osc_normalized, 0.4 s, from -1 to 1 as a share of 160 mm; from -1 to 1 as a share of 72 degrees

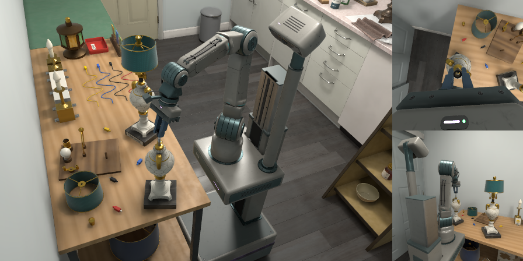R 415 84 377, 29 8 -95, 28 -96 0, 18. Base. Camera 708 940 1204, -34 -66 -67, -91 41 5

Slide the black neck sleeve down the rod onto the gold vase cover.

[0.001, -0.004, -0.060, 0.001, -0.007, 0.000, 0.72, 0.000, 0.000, 0.000]
